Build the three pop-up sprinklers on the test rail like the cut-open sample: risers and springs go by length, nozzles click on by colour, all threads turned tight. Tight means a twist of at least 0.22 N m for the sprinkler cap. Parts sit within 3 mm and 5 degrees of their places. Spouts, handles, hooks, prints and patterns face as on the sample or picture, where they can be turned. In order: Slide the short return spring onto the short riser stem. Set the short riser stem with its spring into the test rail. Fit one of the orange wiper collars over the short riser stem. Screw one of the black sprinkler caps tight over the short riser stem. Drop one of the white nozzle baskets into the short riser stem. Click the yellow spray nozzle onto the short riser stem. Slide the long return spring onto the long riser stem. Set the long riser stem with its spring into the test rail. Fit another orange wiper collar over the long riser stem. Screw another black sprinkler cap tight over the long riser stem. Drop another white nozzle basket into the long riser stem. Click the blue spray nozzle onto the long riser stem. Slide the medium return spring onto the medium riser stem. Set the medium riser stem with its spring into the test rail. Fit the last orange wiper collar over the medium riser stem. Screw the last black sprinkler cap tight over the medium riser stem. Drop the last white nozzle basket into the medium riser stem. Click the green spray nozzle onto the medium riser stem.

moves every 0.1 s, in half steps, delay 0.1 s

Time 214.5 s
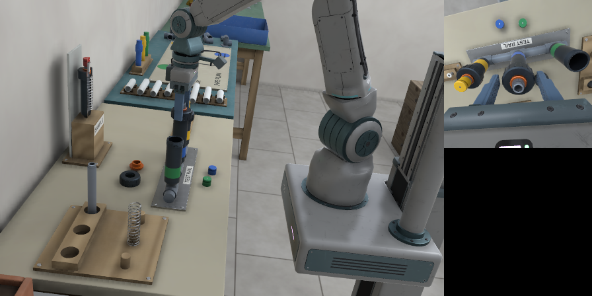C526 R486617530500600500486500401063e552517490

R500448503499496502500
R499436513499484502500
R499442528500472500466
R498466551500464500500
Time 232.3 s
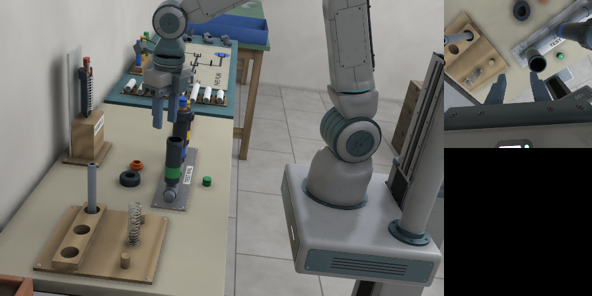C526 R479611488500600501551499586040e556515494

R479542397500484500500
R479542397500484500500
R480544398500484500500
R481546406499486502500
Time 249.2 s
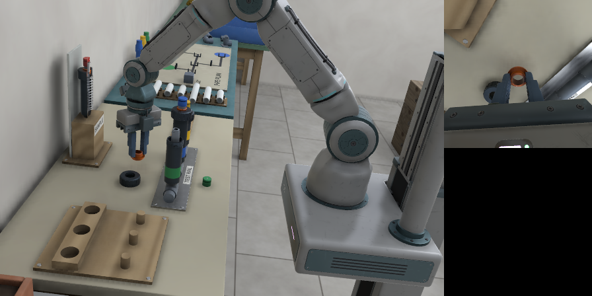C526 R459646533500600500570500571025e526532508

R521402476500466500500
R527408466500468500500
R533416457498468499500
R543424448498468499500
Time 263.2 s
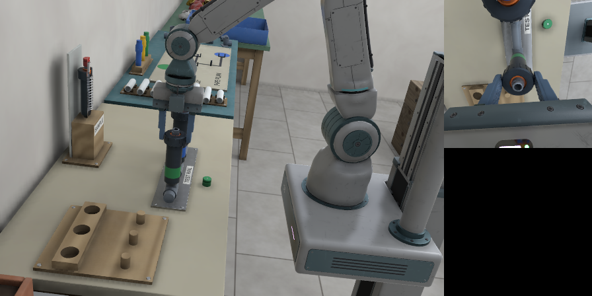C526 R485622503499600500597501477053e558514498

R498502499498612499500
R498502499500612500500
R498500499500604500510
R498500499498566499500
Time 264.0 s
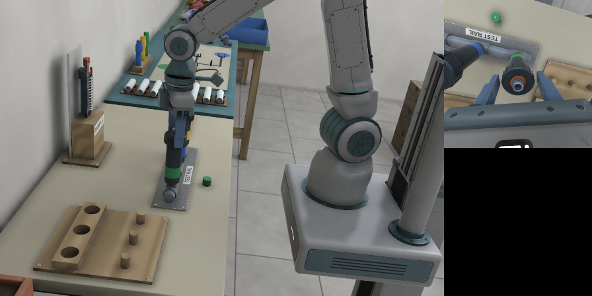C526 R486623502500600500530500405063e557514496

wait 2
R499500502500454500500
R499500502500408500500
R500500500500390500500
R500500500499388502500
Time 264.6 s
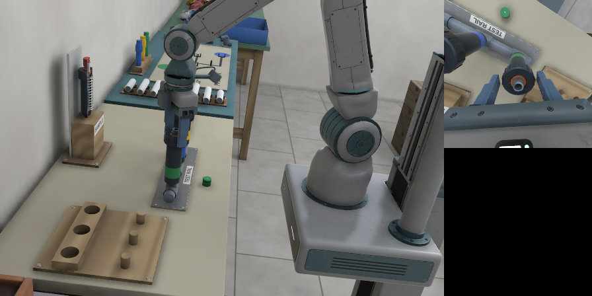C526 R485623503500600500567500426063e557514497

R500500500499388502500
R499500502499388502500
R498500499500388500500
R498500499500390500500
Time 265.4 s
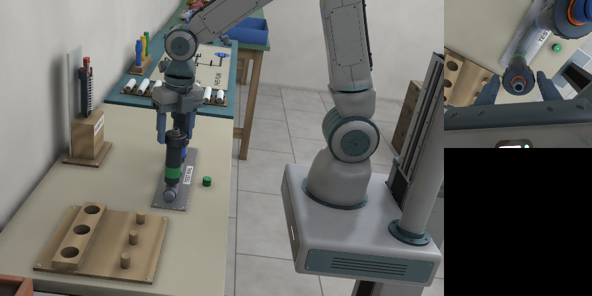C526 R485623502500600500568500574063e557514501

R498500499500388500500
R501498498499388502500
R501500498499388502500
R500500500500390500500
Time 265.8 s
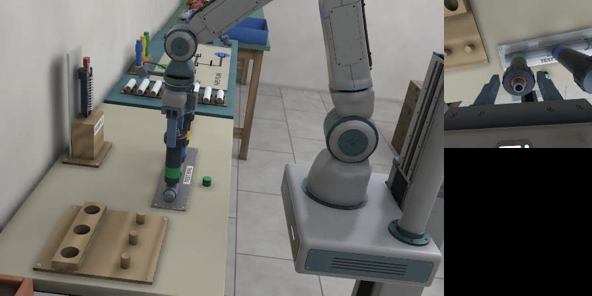C526 R485622502500600500491500600063e558514503

R500500500500390500500
R501500498500388500500
R503500500499388502500
R502500501499388502500
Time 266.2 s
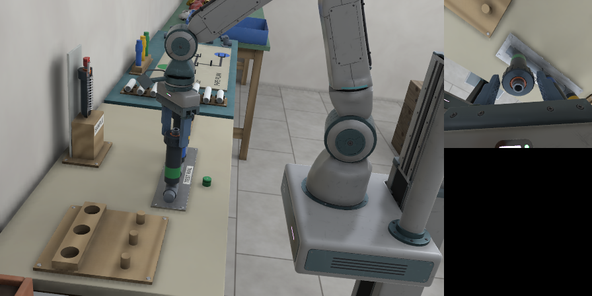C526 R485623502500600500421500561063e558514505

R502498501500388500500
R500500500500388500500
R500500500499390502500
R500500500499390502500
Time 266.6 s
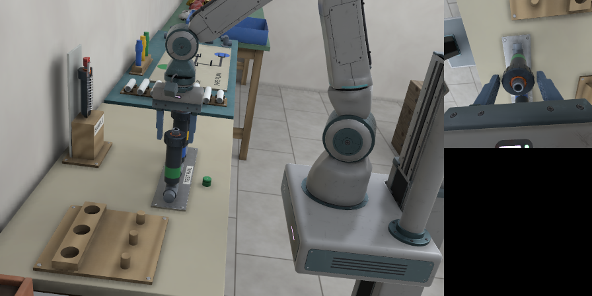C526 R485623502500600500402500483063e558514507

R502500501499388502500e501502520
R500500500500396500500
R502500501500434500500
R500500500500474500500
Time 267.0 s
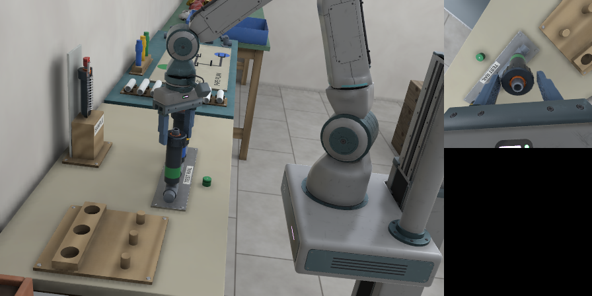C526 R485622502500600500441500419063e558515510

hold
hold
R500500500500502500484
hold
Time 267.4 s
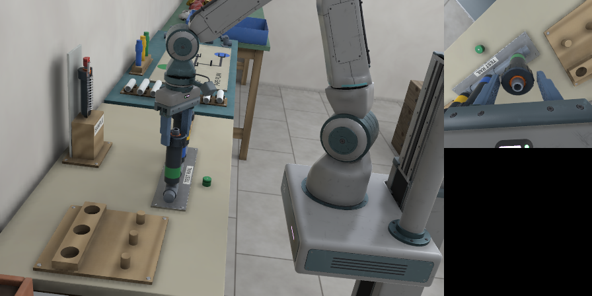C526 R485623502500600500445500416063e558515510

hold
hold
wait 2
R498500499500546500500
R498500499500592500500
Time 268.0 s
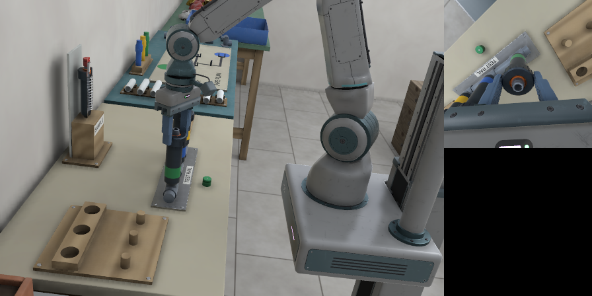C526 R486623502500600500442500419052e558515510

R498500499500610500500
R498500499500610500500
R498500499501612498500
R498500499501612498500
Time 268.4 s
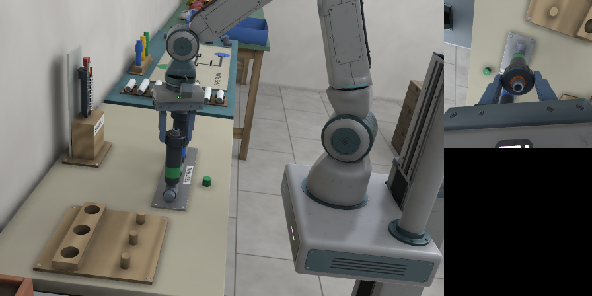C526 R485623502500600500401500486052e558514507

R498500499501612498500
R498500499501612498500
R498500499500612497500
R498500499500612497500
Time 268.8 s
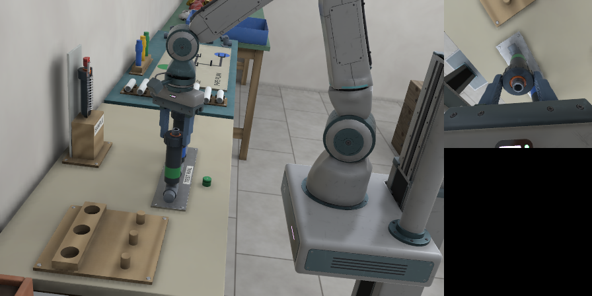C526 R485623502499600500423499564052e558514505

R498500499500610497500
R498500499500610497500
R500500500500612497500
R500500500500612500500
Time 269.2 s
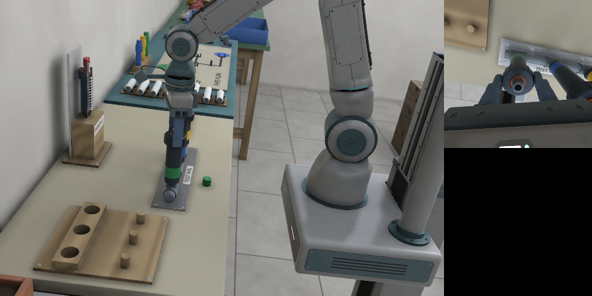C526 R485623502500600500494500600052e557514503

R500500500500612500500
R500500500500612500500
R500500500501612498500
R500500500500612497500
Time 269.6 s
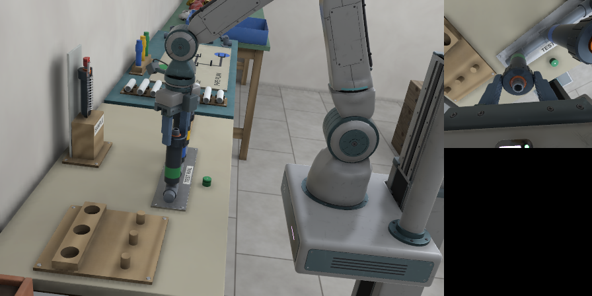C526 R485623503500600500570500571052e557514501

R500500500501612498500
R500500500501612498500
R500500500501612498500
R500500500500612497500
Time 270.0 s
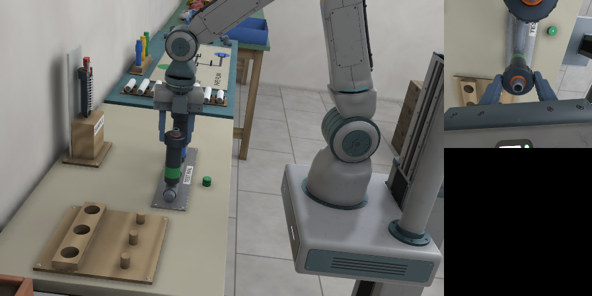C526 R485623503499600500600501496052e558514499

R500500500500610497500
R500500500500610497500
R500500500500612497500
R500500500500606497511
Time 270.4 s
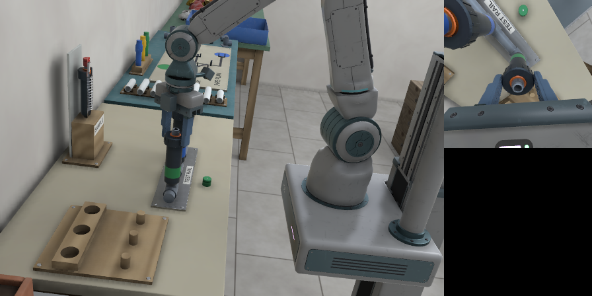C526 R486623502499600500565501424052e558514496

R500498500500566497500
R500500500498524499500
hold
R500500500500500500500
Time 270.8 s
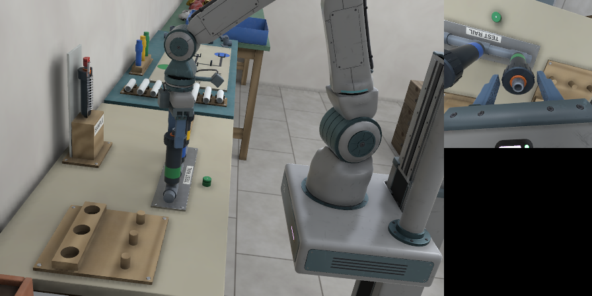C526 R485623502500600500530500405063e557514496

hold
hold
R500500500500454500500
R500500500500408500500
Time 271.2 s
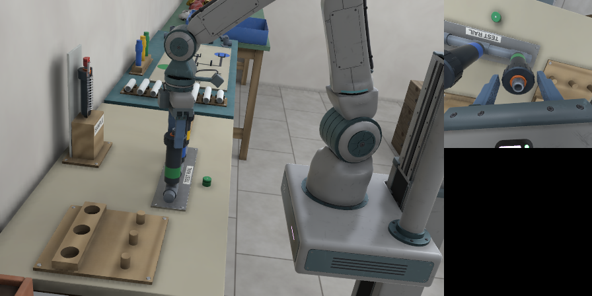C526 R485623502500600500534500406063e557514496

R499500502500390500500
R499500502499390502500
R500500500497388500500
R500500500500388500500
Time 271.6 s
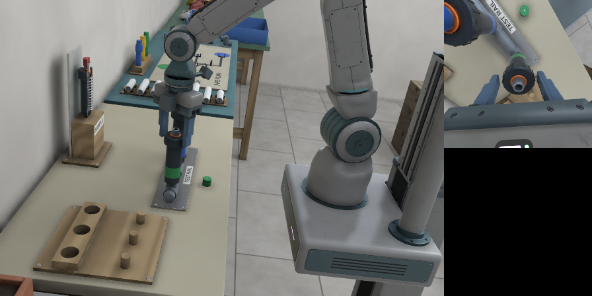C526 R485623502500600500591500459063e557514498

R500500500500388500500
R500500500500388500500
R500500500499390502500
R498500499499390502500
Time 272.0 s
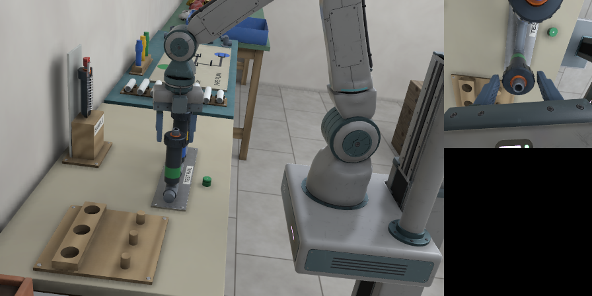C526 R485623502500600500592500540063e557514500

R500500497500388500500
R500500500500388500500
R500500500500388500500
R500500500500388500500
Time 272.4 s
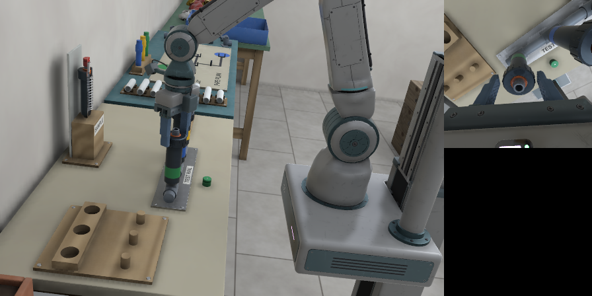C526 R485623502500600500533500594063e557514502

R501500498500390500500
R501500498497390500500
R500500500497388500500
R500500500500388500500
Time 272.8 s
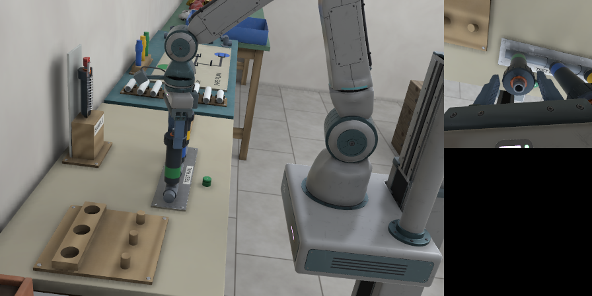C526 R485623502500600500453500588063e557514504

R500500500502388501500e501500517
R503500500499388502500
R502500501499390502500
R500500500499390502500
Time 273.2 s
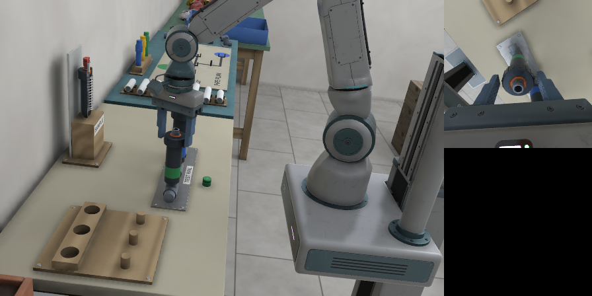C526 R485623502500600500403500524063e558514507

R501500498500388500500
R502500501500388500500
R500500500499388502500
R500500500499396502500
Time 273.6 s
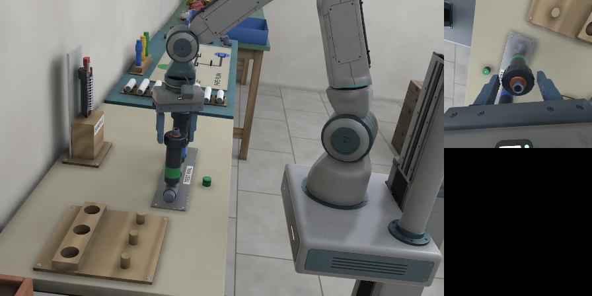C526 R486623502500600500416500445063e558515510

R502500501500434500500
R500500500500476500500
hold
hold
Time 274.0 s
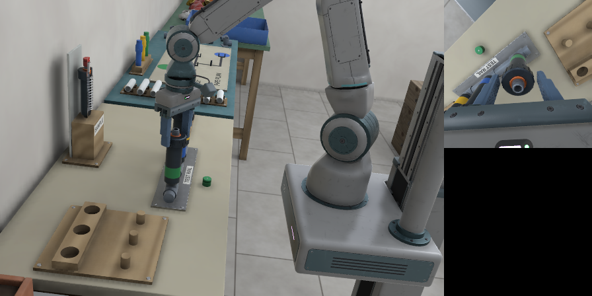C526 R485623502500600500444500417063e557515511

R500498500500500500484
hold
hold
hold
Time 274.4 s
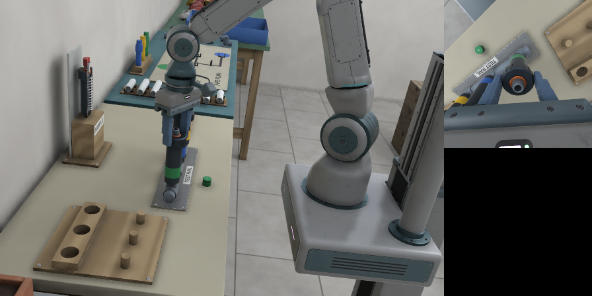C526 R486623502500600500445500417053e558515511

hold
R500500500500500500494
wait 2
R498500499500546500500
R498500499500590500500
R498500499500608500500
R498500499501608498500
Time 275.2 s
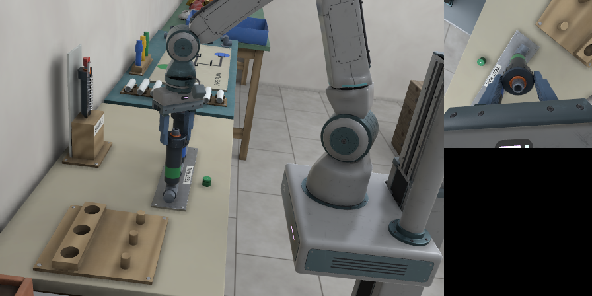C526 R485623502500600500410500456053e558515509

R500500500501608498500
R500500500501610498500
R500500500500610497500
R500500500500608497500
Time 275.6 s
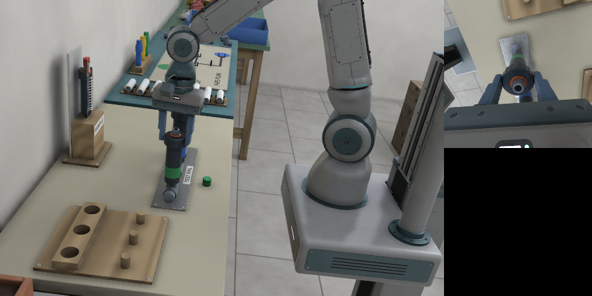C526 R485623502499600500406499535053e558514506

R500500500500608497500
R500500500500610497500
R500500500500610497500
R500500500498610496500
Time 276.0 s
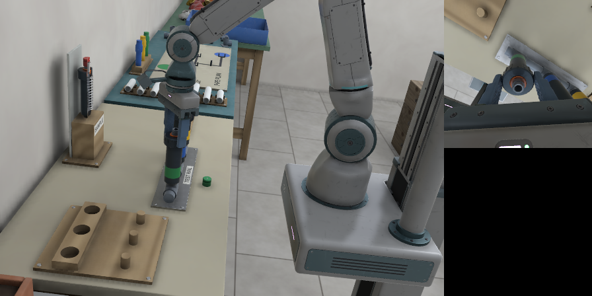C526 R485623502499600501460499592053e558514504

R500500500498610496500
R500500500498608499500
R500500500498608499500
R500500500498610499500
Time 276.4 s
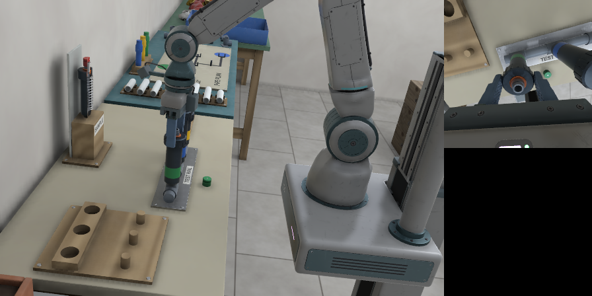C526 R485623502500600501539500592053e557514502

R500500500498610499500
R500500500500608500500
R500500500500608500500
R500500500500610500500
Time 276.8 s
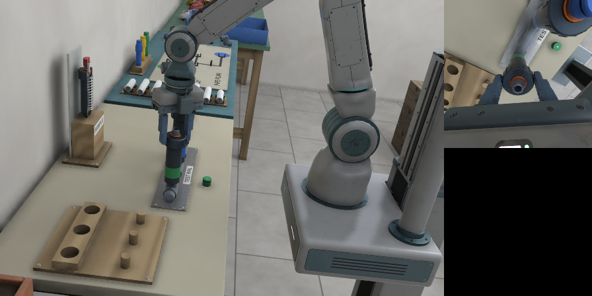C526 R485623503500600500594500535053e557514500

R500500500501610498500
R500500500501608498500
R500500500501608498500
R500500500501606498500
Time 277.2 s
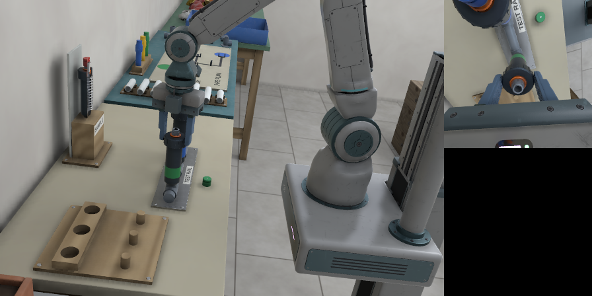C526 R486624503499600500590501457053e557514498

R500500500500590497500
R498500499500570497500
R498500499500556497500
R498500499498550499500
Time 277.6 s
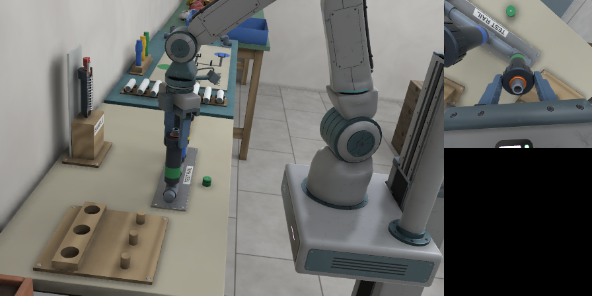C526 R486624502500600500553501415053e557514496

R498500499498542499500
R498500499498534499500
R500500500500522500500
hold
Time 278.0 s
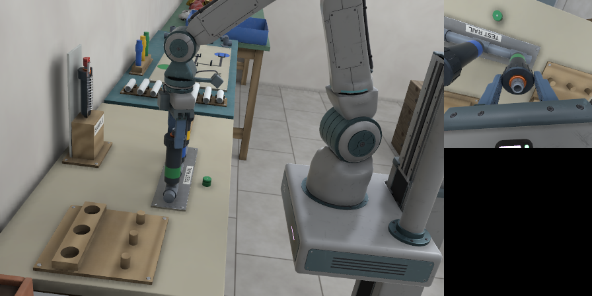C526 R485624502500600500533500406053e557514495

R502500501
hold
R502500501498504499510
hold
hold
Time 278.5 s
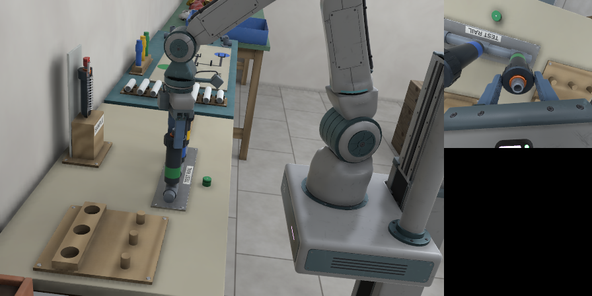C526 R485624502500600500532500405063e557514495

R500500500500502500500
R500496500
R500470500
R500442500
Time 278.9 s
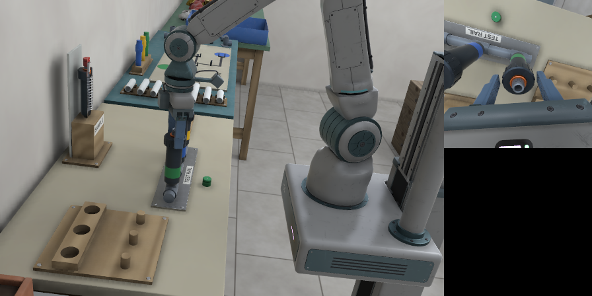C526 R485621503500600500531500405063e558514496

R500422506500494500500
R500418516500486500466
R498428536500484500500
R499442555500484500500
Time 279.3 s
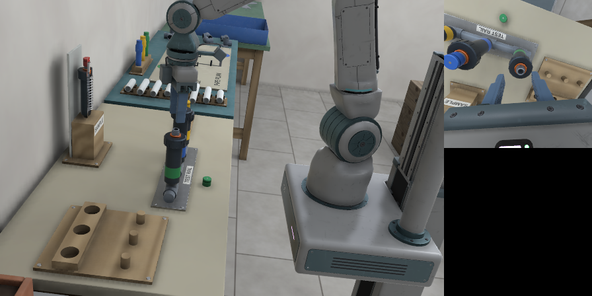C526 R486605506500600500538500407029e566512498

R498464578500482500500
R498482594500480500500
R497496606500480500500
R498504612500478500500
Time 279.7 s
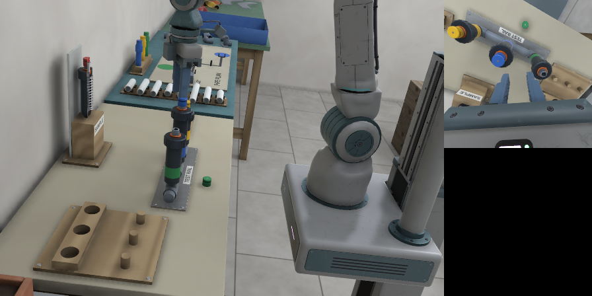C526 R485600525500600500551500414029e564512501

R501508615500478500500
R499510613500478500500
R499510613500478500500
R499512613502478501500
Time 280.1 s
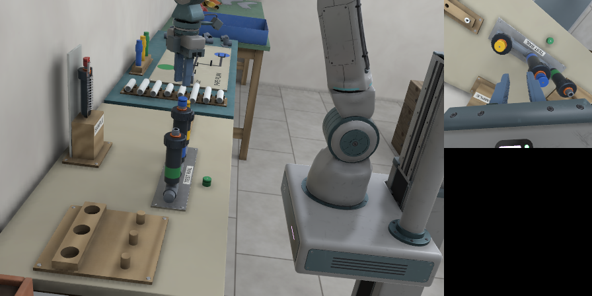C526 R484601550500600499564499423029e555515507

R499518613502478501500e458522548
R499524611502478501500
R500534601500480500500
R500540588500480500500
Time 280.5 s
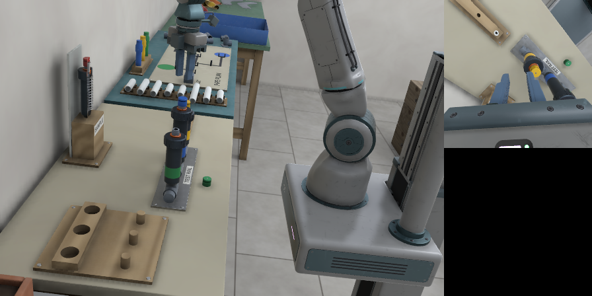C526 R484607573500600499576499434029e545521518

R499550577502482501500
R499560565502482501500
R501572551502482501500
R501582538502482501500
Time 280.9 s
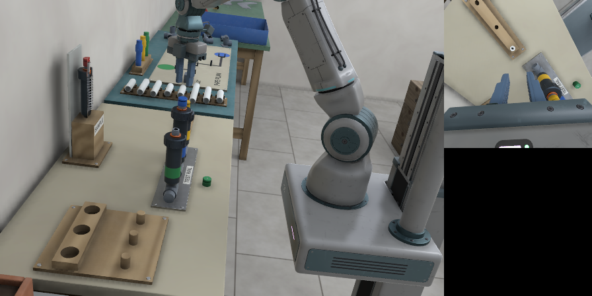C526 R483620588500600500584500446029e538528528

R500592524500482500500
R501598511500482500500
R500594503502486501500
R501584498502490501500
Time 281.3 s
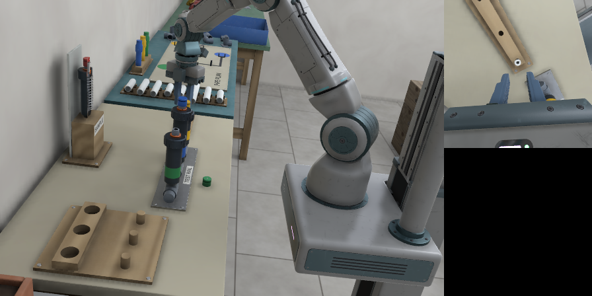C526 R483640591500600500590500457029e531536534

R501564498
R500544500
R500520500
hold
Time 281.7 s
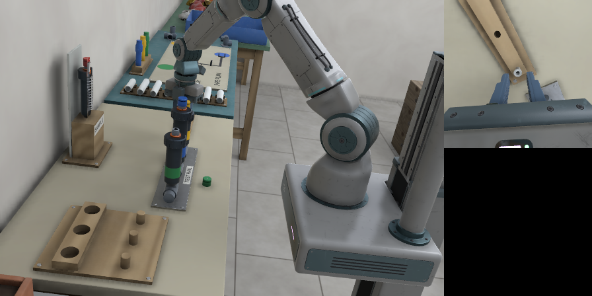C526 R483650591500600500591500459029e528540537

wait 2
R500500500
R500506500
R500516500
R500522500
